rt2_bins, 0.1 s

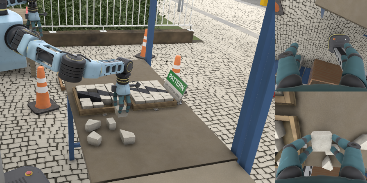R 444 -434 920, 0 0 -100, -28 -96 0, 48, tips 18 -31 131, 19 33 131, -19 33 131, -19 -31 131. L 352 403 1091, 0 0 -100, 0 -100 0, 112, tips 19 66 131, 19 -66 131, -19 -66 131, -19 66 131. Base. Camera -347 -1484 1646, 58 69 -44, 78 -62 7

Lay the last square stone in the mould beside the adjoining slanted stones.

0 129 145 131 128 128 126 180 128 128 128 128 128 128 128 128 128 128 128 128 128 128 128 128 128 128 0 128 128 128 128 128 128 128 128 128 128 128 128 128 128 128
